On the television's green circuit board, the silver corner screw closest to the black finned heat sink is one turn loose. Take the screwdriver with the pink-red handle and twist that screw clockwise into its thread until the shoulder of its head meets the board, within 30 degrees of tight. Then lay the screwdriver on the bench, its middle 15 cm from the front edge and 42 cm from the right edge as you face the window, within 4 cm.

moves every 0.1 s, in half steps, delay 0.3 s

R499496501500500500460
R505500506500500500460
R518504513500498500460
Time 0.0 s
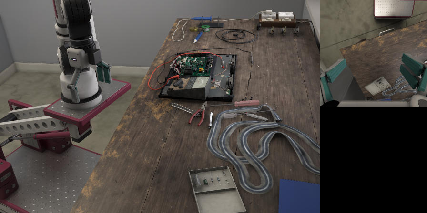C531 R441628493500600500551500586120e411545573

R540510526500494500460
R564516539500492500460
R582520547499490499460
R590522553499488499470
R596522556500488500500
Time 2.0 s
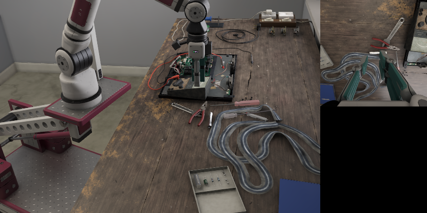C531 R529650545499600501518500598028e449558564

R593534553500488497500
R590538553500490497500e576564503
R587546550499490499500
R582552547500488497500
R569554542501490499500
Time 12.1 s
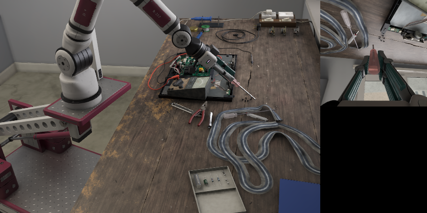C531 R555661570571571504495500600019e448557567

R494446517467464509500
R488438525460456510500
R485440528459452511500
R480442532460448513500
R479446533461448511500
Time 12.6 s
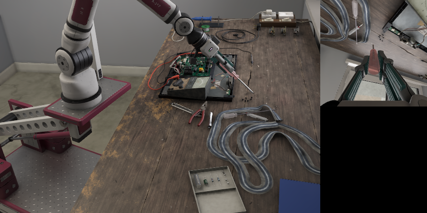C531 R553651574565576504468523592019e442553568

R476450536461446511500
R473456541463446513500
R473462541466446513500
R473466541467446512500
R470470541467444512500
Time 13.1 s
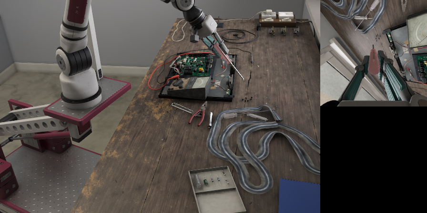C531 R547638583554584503427545552019e434551568

R469474543468442513500
R472476543471442513500
R470478541471442513500
R469482543473440512500
R470486544476440512500
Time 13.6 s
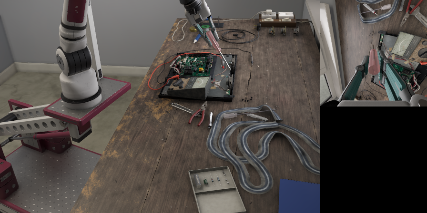C531 R539630596542591503410542486019e433550568

R469490543476440512500
R469490543476440512500
R469492543478438512500
R470494541480438513500
R470498544483438514500
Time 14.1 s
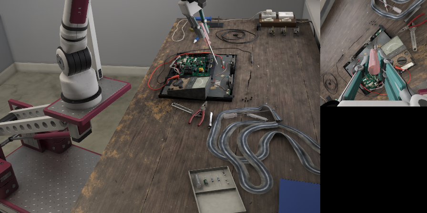C531 R531628607531595501431523431019e435551567

R472500543483438514500
R470502541484438512500
R470504541487436512500
R472508540488436514500
R474512540490436512500
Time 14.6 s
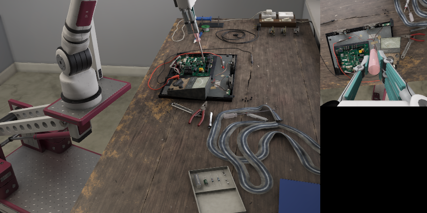C531 R523628618519598499481503402019e443555564

R474516540491436511500
R473518539492434512500e553534489
R476522536494436514500e555538492
R479526533495438513500e554540496
R483526529498446510500
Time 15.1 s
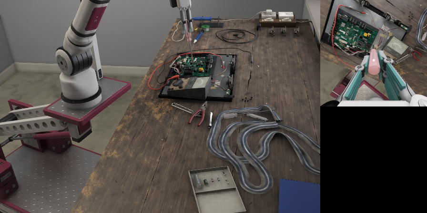C531 R517633628509600498535495407019e455562561

R488524522500454508500
R491518514500468506500
R496510507500482503500
hold
R497496500500498500500
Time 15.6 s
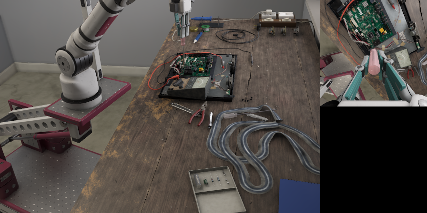C531 R513640634501600498574498433019e466571561

R497496500
hold
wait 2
R496500496
R492504491
R489508488
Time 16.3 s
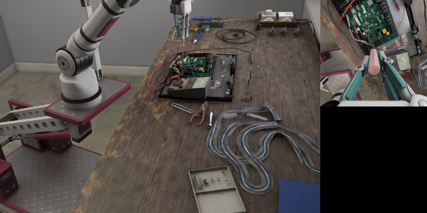C531 R513641635500600498576499436019e467572561

R488510487
R492512488
R495512491
R493510496
R494504497
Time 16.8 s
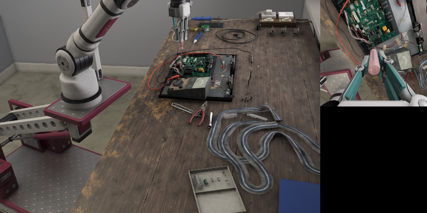C531 R511644632501600498576498435019e466572558

hold
R497498500
hold
hold
R497498500
R497502500
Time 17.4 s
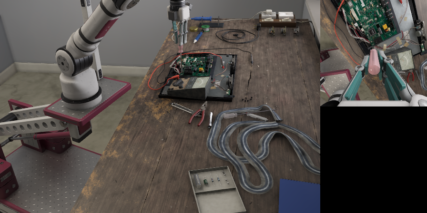C531 R511646631500600498576499435019e466572557

R497504500
R497502500
R497502500
R497504500
R497506500
hold
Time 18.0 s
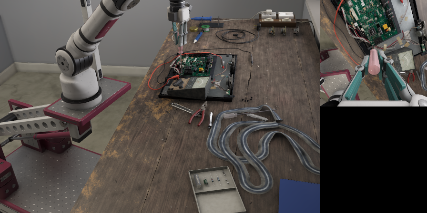C531 R510647631501600498576498435019e466573557

hold
R497506500501516501500
R497508500501534501500
R497510500500554500500
R497510500499570501500
R496512501499584501500
R494512500500592500500
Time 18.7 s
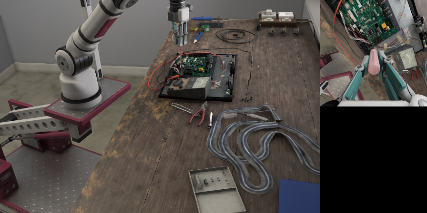C531 R510647631500600499559499420019e464570559

R496512498500594500500
R499512499500596503500
R497512500500596503500
R497512500499598501500
R497512500499598501500
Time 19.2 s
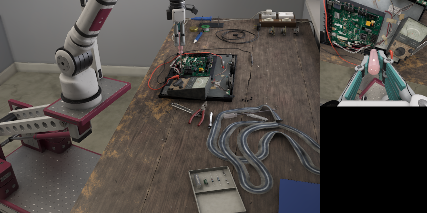C531 R510648632499600499490499401019e457561568

R499512499501596501500e488488525
R500512497501596501500
R500512497501596501500
R499512499499596501500
R499512499499596501500
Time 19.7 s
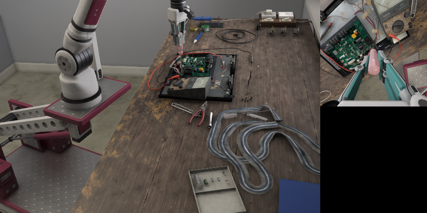C531 R511648632498600501411499454019e450556576

R499512496500596500500
R499514496501598501500
R499514496501596501500
R497514497500596500500
R497514497500598500500
